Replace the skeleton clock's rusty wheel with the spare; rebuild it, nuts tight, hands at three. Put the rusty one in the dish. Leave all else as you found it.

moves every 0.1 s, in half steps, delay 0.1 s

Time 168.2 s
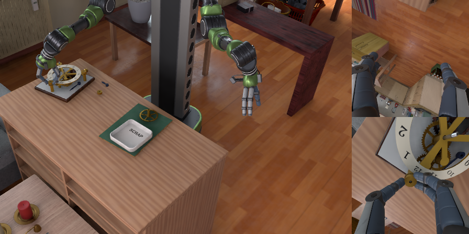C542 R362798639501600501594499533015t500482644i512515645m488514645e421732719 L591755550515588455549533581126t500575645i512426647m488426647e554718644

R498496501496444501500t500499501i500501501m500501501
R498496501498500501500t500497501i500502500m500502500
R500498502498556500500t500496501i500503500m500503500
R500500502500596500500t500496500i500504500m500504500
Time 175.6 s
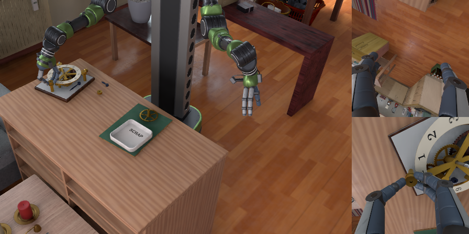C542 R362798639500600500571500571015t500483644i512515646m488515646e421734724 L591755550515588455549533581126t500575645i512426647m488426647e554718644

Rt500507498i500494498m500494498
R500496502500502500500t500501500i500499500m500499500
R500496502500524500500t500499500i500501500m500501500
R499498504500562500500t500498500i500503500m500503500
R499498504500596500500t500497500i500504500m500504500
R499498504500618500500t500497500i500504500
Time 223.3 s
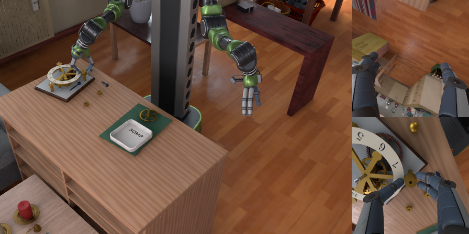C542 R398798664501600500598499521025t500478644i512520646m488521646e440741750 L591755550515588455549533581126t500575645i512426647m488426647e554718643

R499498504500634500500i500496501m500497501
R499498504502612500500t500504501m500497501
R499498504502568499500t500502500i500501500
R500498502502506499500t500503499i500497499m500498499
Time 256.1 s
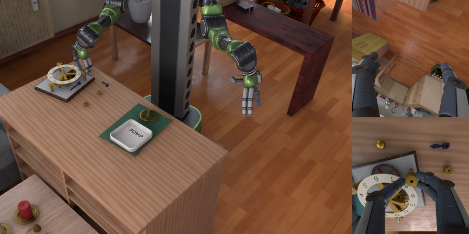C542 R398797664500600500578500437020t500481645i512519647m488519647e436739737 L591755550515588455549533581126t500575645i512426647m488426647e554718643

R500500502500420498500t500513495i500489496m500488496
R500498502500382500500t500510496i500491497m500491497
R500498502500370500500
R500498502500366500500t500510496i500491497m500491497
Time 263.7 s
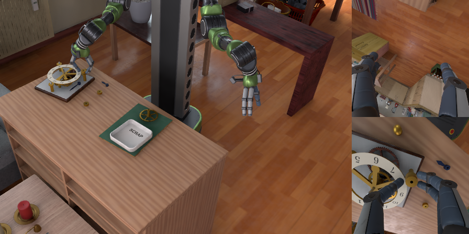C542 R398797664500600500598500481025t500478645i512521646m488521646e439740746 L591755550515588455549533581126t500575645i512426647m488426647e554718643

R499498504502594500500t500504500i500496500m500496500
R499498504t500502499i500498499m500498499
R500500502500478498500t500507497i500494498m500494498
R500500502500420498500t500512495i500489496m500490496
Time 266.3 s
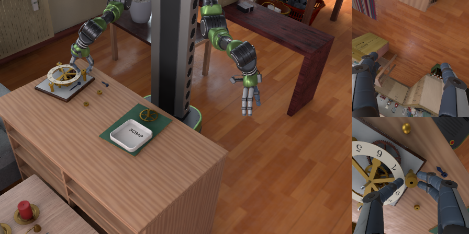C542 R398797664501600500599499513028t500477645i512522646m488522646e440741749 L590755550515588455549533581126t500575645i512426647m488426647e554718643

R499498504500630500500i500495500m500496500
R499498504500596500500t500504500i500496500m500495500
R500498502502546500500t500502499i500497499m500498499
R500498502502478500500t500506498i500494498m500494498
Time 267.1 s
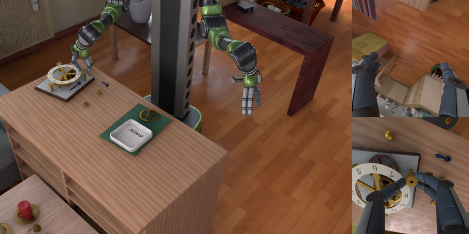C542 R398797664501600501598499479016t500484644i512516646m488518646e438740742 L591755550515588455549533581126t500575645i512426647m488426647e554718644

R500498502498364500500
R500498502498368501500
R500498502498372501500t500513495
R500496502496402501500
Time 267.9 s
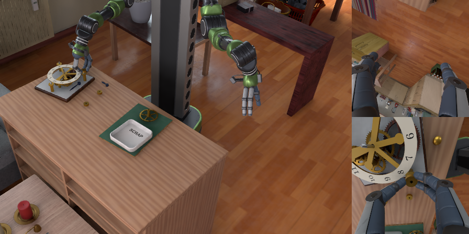C542 R398797663500600501558499581015t500484644i512515646m488517646e442741757 L591755550515588455549533581126t500575645i512426647m488426647e554718643

R500496502
R500492502t500511496i500490496m500490496
R500484502i500491497m500490497
R502474499500502500500t500510497m500491497
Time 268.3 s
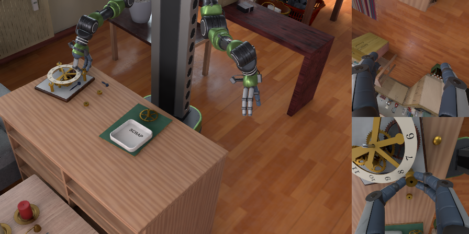C542 R398796663500600500558499581015t500484644i512515646m488517646e442741757 L591755550515588455549533581126t500575645i512426647m488426647e554718643

R509468490500504500500t500509497i500492497
R525480471500510500500m500491497
R542496450500518500500m500492497
R560516428500524500500t500509497
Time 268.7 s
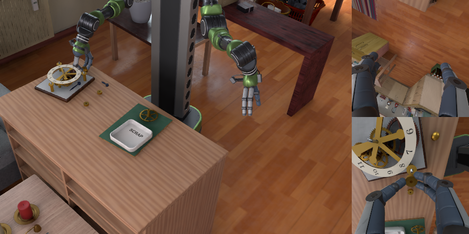C542 R401792660500600500561499579016t500483644i512515646m488517646e442741756 L591754550515588455549533581126t500575645i512426647m488426647e554718643

R569528413500528500500
R575536407500530500500i500493497
R577540405500532500500
R577542407498532500500t500508497
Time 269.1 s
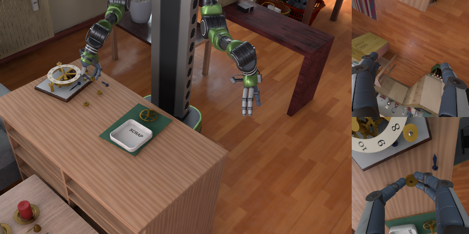C542 R413797644500600501574499567016t500483644i512515646m488517646e439740744 L591755550515588455549533581126t500575645i512426647m488426647e554718643

R577542407498532500500
R574542410498530500500
R571540416498528500500
R554542437498522500500
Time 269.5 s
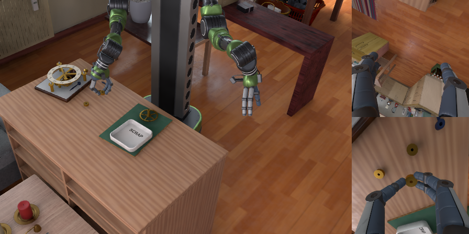C542 R427805628500600501586499552016t500483644i512515646m488517646e441736724 L591755550515588455549533581126t500575645i512426647m488426647e554718644

R536542459498516500500
R516538483
R505530495t500506498i500495498m500494498
R500518502500500500500t500502499i500498499m500498499
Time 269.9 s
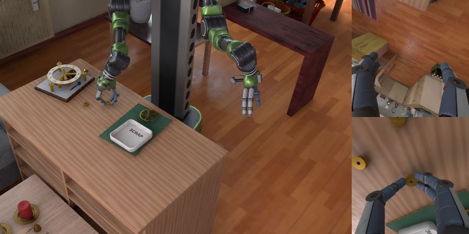C542 R434813620500600500590500543016t500483644i512515646m488517646e444730710 L591755550515588455549533581126t500575645i512426647m488426647e554718644

Rt500499500i500501500m500501500
Rt500498500i500502500m500502500
Rt500497500i500503500m500503500
hold
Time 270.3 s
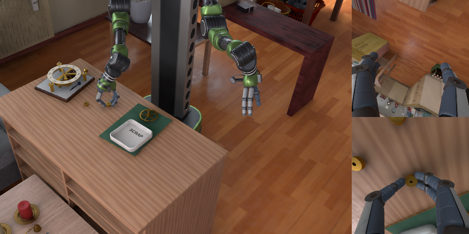C542 R434815620500600500590500544019t500481644i512517646m488518646e444729709 L591755550515588455549533581126t500575645i512426647m488426647e554718644

hold
Ri500503500m500502500
R499498504t500498501i500503500
hold
Rt500498501m500501500
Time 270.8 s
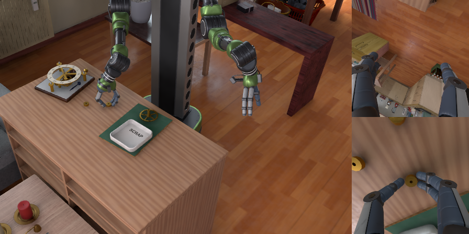C542 R434815620500600500590500544026t500478645i512521646m488522646e444729709 L591755550515588455549533581126t500575645i512426647m488426647e554718644

Ri500501501
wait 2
R500480502
R497462505t500495500i500505500m500504500
R485450513500506500500t500487500i500513499m500513500
R470448524500512500500t500480500i500520499m500520500
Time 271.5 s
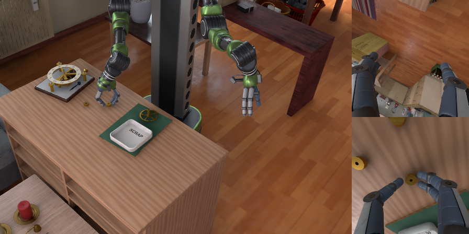C542 R434812620500600500590500544030t500476645i512523647m488523646e444730710 L591755550515588455549533581126t500575645i512426647m488426647e554718644

R447454541500522500500t500475500i500525500m500525500
R427458557500530498500t500478500i500523500m500523500
R412462568500534498500
R410462571500536498500t500493500
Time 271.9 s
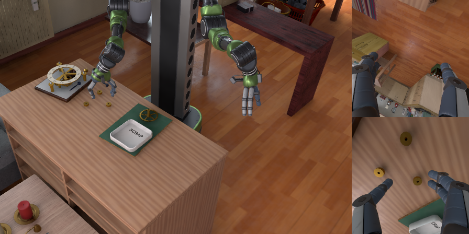C542 R426803626501600500594499533081t500450646i512549647m488548647e441733717 L591755550515588455549533581126t500575645i512426647m488426647e554718644

R410462571500536500500
R410460569500538500500
R408462569500538500500
R408462571500538500500
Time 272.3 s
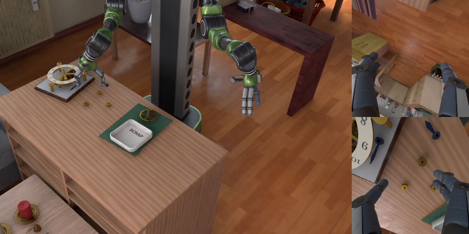C542 R409797638502600500599498511095t500443646i512556647m488556647e437736726 L591754550515588455549533581126t500575645i512426647m488426647e554718644

R408464571502536500500
R410466569502536500500
R420472562502532500500
R434480553500528500500
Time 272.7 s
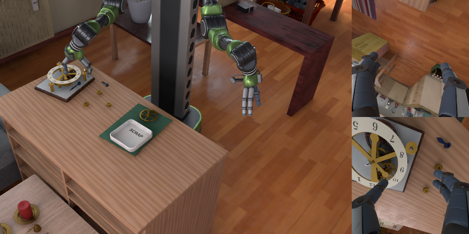C542 R395791649502600499600498490095t500443646i512556646m488556647e434738731 L591755550515588455549533581126t500575645i512426647m488426647e554718643

R455496537500518500500
R474512523500510500500
R489514512
hold
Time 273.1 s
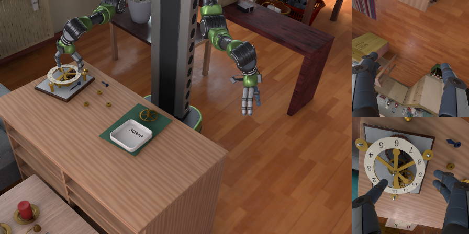C542 R383788657502600499597497475095t500443646i512556646m488556647e432738733 L591755550515588455549533581126t500575645i512426647m488426647e554718643

hold
hold
R498516501
R498534501502502500500
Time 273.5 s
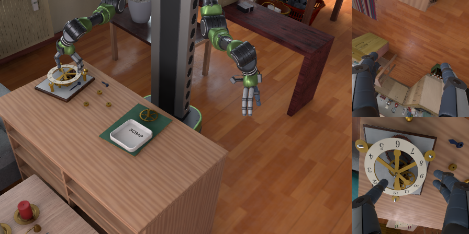C542 R383790658502600499597498474095t500443646i512556646m488556647e432738733 L591755550515588455549533581126t500575645i512426647m488426647e554718643

R498548501
R500550502
R500544502
R501532504
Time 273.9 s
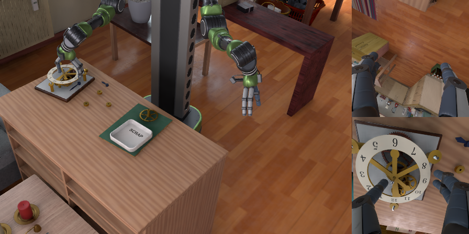C542 R383798657502600500596498473095t500443646i512556646m488556647e432738733 L591755550515588455549533581126t500575645i512426647m488426647e554718643

R500518502
hold
hold
Rt500503500i500495500m500496500
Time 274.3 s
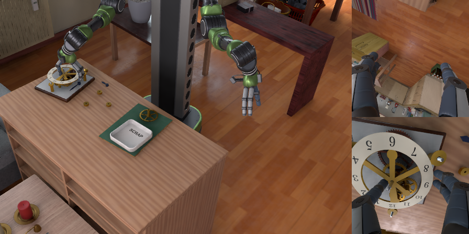C542 R383802657502600500596498473095t500443646i512556646m488556647e432738732 L591755550515588455549533581126t500575645i512426647m488426647e554718643

Rt500511500i500488500m500488500
Rt500511500i500488500m500488500
Rt500506500i500501500m500501500
Rt500504500i500496500m500497500
Rt500510500i500490500m500492500
Rt500514500i500485500m500486500
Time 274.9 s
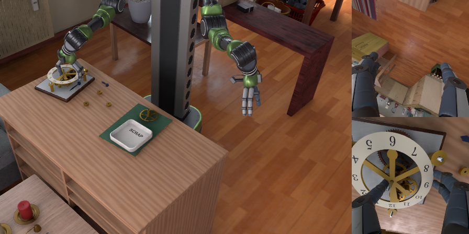C542 R383802657502600500596498473086t500448646i512553646m488552646e432738732 L591755550515588455549533581126t500575645i512426647m488426647e554718643

hold
Rt500516499i500485500m500486500
R499498504
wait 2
R499490504
R499480504
R499468504
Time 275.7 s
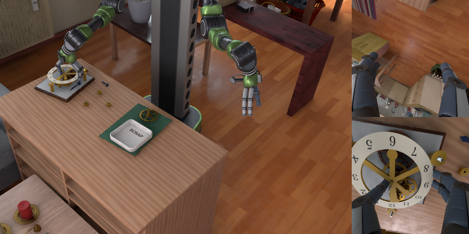C542 R383801657502600500596498473084t500449645i512551646m488550646e432738732 L591755550515588455549533581126t500575645i512426647m488426647e554718644

R499458504
R499454504
R500454502
R507460496
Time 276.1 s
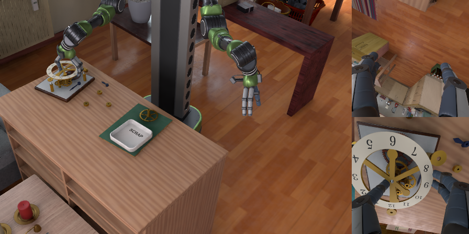C542 R383794658502600500596498473084t500449645i512551646m488550646e432738733 L591755550515588455549533581126t500575645i512426647m488426647e554718644

R520466486
R545476467500504500500
R568488448500508500500
R587494434500510500500
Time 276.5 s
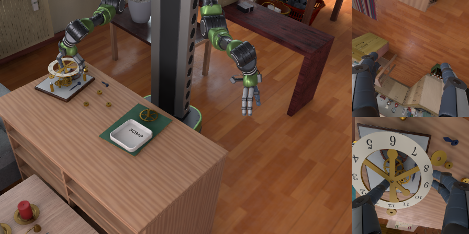C542 R388789654502600500596498472084t500449645i512551646m488550646e432738731 L590754550515588455549533581126t500575645i512426647m488426647e554718643

R597498426500510500500
R602504423500510500500
R602512423500510500500
R602522425498510500500
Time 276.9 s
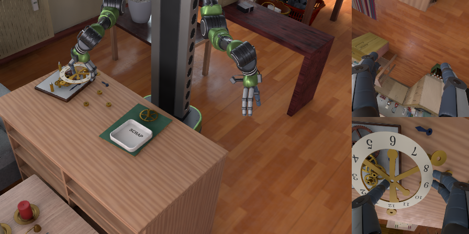C542 R403789642502600500594498466084t500449645i512551646m488550646e435735721 L591755550515588455549533581126t500575645i512426647m488426647e554718643

R597536428498508500500
R585560436498508500500
R572580447500506500500
R552588463500506500500
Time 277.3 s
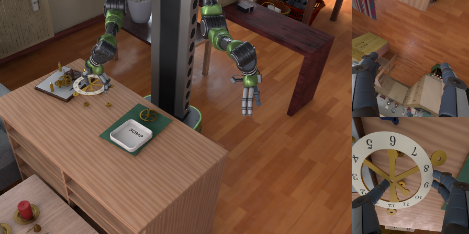C542 R422798627501600500592499461084t500449645i512551646m488550646e439729708 L591755550515588455549533581126t500575645i512426647m488426647e554718644

R534582477
R517562490
R506540499t500512500i500489500m500490500
R501518504t500504500i500496500m500497500
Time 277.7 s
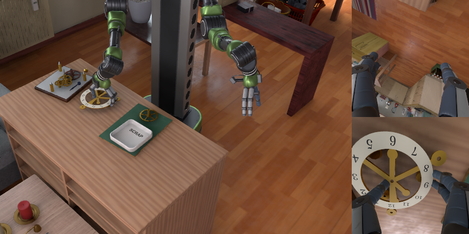C542 R428812622501600500591499459084t500449645i512551646m488550646e442720695 L591755550515588455549533581126t500575645i512426647m488426647e554718644

Rt500499500i500501500m500501500
R499498504t500498500i500502500m500502500
Rt500497500i500503500m500503500
Rt500496500i500504500m500504500
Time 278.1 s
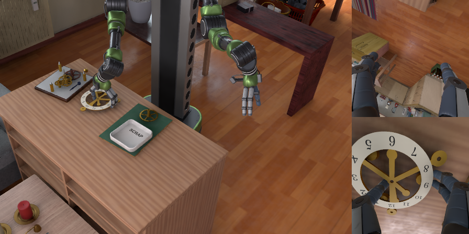C542 R428814623501600500591499459089t500446645i512553646m488552646e442718693 L591754550515588455549533581126t500575645i512426647m488426647e554718644

Rt500496500m500504500
Rt500498500i500502500
hold
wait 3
R499478504
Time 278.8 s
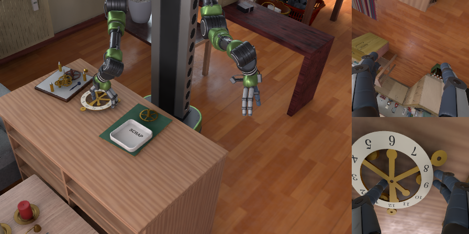C542 R428814622501600500591499459096t500443645i512556646m488556646e442718693 L591755550515588455549533581126t500575645i512426647m488426647e554718644

R495460505t500506500i500495500m500495500
R481448512499506498500t500513500i500487500m500488500
R460452523499512498500t500513500i500487500m500488500
R430458535499520498500t500513500i500487500m500488500
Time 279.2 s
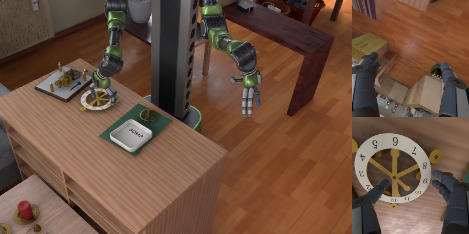C542 R427808623502600499591498458086t500448645i512551646m488551646e442722697 L591755550515588455549533581126t500575645i512426647m488426647e554718644

R408462544500524500500t500513500i500487500m500488500
R394464549500528500500t500512500i500488500m500488500
R390466550499530498500t500512500i500488500m500488500
R390466550499530498500t500512500i500488500m500488500
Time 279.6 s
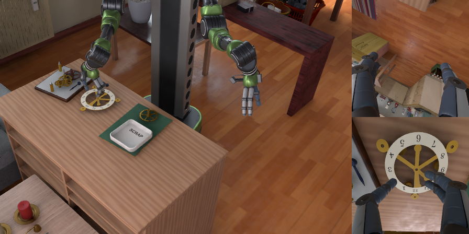C542 R413801629502600499584497446054t500465645i512536646m488536646e436727705 L591755550515588455549533581126t500575645i512426647m488426647e554718644

R389464552499530498500t500511500i500488500m500488500
R390460550500530500500t500511500i500489500m500488500
R390460550500530500500t500501500i500499500m500499500
R392464551500530500500t500504499i500497499m500497499
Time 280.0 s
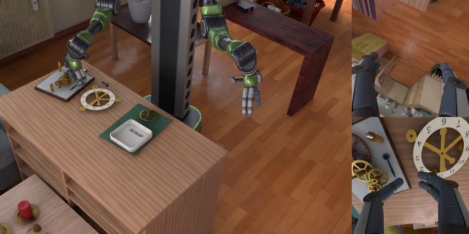C542 R393795638504600497572495431027t500478645i512522646m488523647e428729710 L591755550515588455549533581126t500575645i512426647m488426647e554718644

R396470550498528500500t500503500i500497500m500496500
R412486541498524500500
R435506532500518500500t500503501i500497501
R463526518500510500500t500502500i500499500
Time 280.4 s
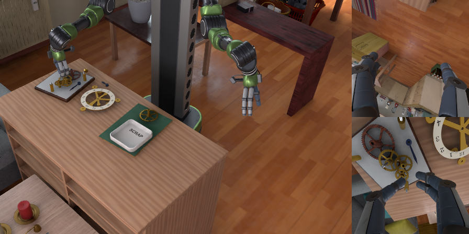C542 R374790646504600495559494420019t500482645i512519646m488519647e421728712 L591755550515588455549533581126t500575645i512426647m488426647e554718644

R484534509t500507497i500494498m500494498
R495528505t500503499i500498499m500498499
R499514504t500506498i500495499m500495499
Rt500496502i500501501m500501501
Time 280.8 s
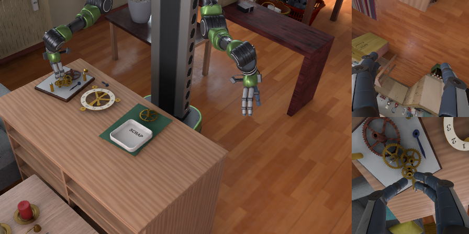C542 R369795648504600495556494417010t500487644i512515645m488514645e418727712 L591755550515588455549533581126t500575645i512426647m488426647e554718644

hold
hold
R499518506
R498534508
